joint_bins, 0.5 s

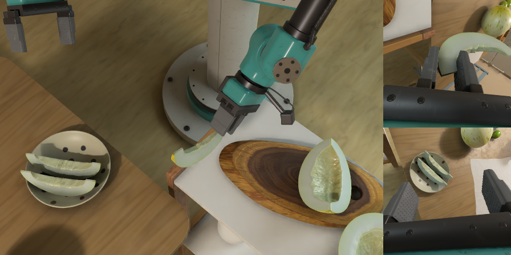R joints -7 19 115 -41 6 153, 666 -236 354, 67 26 -70, 71 -49 50, 94. L joints -4 38 104 100 3 -44, 656 110 172, 61 -35 -71, 60 -38 71, 26. Camera 1188 205 1123, -47 -14 -87, -26 97 -2

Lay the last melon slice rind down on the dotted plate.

128 128 128 128 128 128 255 103 151 101 23 168 208 54
